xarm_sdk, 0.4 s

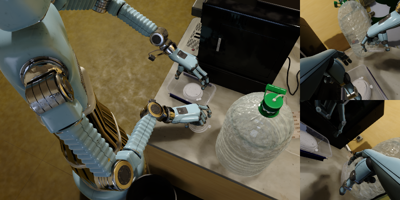R 481 -192 100, 17 -21 -96, 98 -3 18, 50, tips 18 39 130, 26 143 131, 7 69 81, -9 63 73, -21 61 63. L 523 -9 126, -5 -21 -98, -66 74 -12, 108, tips 16 -23 127, 26 -155 128, 6 -155 127, -10 -63 72, -21 -61 63. Camera 193 -639 1183, 11 49 -86, 94 -32 -7
right.set_servo_cartesian([481.3, -192.0, 100.2, 169.6, 11.7, 86.0])
right.set_gripper_position(394)
right.move_thumb(18.4, 39.4, 130.3)
right.move_index(25.7, 143.0, 131.1)
right.move_middle(6.9, 68.9, 81.4)
right.move_ring(-9.2, 62.8, 72.5)
right.move_little(-20.5, 60.8, 62.9)
left.set_servo_cartesian([523.4, -9.3, 126.0, -173.1, -10.2, -139.2])
left.set_gripper_position(850)
left.move_thumb(16.2, -23.1, 126.5)
left.move_index(25.7, -154.6, 127.8)
left.move_middle(6.4, -155.4, 127.4)
left.move_ring(-9.6, -62.9, 71.9)
left.move_little(-20.9, -60.7, 62.8)

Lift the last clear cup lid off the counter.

right.set_servo_cartesian([473.5, -184.4, 109.8, 168.7, -5.7, 84.4])
right.set_gripper_position(278)
right.move_thumb(18.8, 43.0, 130.6)
right.move_index(24.9, 137.8, 132.2)
right.move_middle(6.8, 69.2, 81.2)
right.move_ring(-9.3, 62.9, 71.9)
right.move_little(-20.4, 60.0, 63.2)
left.set_servo_cartesian([505.4, -18.0, 146.3, -164.7, -22.0, -141.0])
left.move_thumb(16.8, -23.3, 126.5)
left.move_index(25.7, -154.8, 127.7)
left.move_middle(6.3, -155.4, 127.3)
left.move_ring(-10.0, -62.8, 71.9)
left.move_little(-20.2, -60.6, 62.5)
